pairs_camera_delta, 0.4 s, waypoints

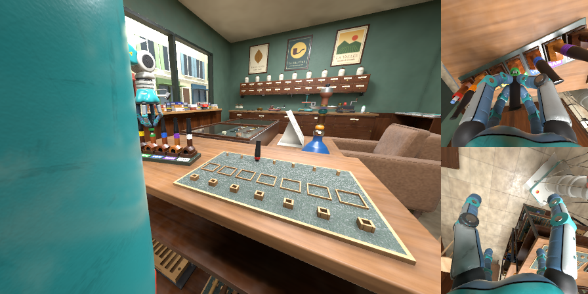R 382 -1 -218, 0 96 29, -53 -25 81, 126, tips 0 -73 123, 72 0 123, 0 72 123, -72 0 123. L -274 -91 577, 1 96 28, 100 -4 8, 14, tips 0 14 122, 13 0 123, 0 -13 123, -14 0 122. Base. Head 58 16. Camera 1065, 0 -96 -28

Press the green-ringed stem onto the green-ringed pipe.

R: position x=+0 y=+0 z=+0 rotation rx=-0.2 ry=+0.1 rz=-0.2 | L: position x=+1 y=+16 z=+5 grip=-14 thumb thumb_x=+0 thumb_y=-10 thumb_z=-4 index index_x=-12 index_y=-1 index_z=-6 middle middle_x=+0 middle_y=+16 middle_z=-8 ring ring_x=+12 ring_y=-1 ring_z=-6 | base forward=+0 left=+0 turn_left=-0.1
